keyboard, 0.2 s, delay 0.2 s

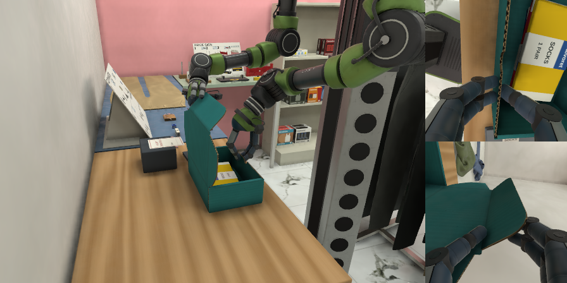R -48 229 820, 4 0 -100, 20 -98 1, 28, tips 0 -21 145, 12 26 147, -12 22 147. L 90 394 817, -10 99 -3, -95 -10 -28, 0, tips 0 11 145, 12 -5 146, -12 -4 145. Base. Camera 464, 0 39 92, 100 0 0

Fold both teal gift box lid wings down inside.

R> d3 f16 w2 x2 index 0 -1 0
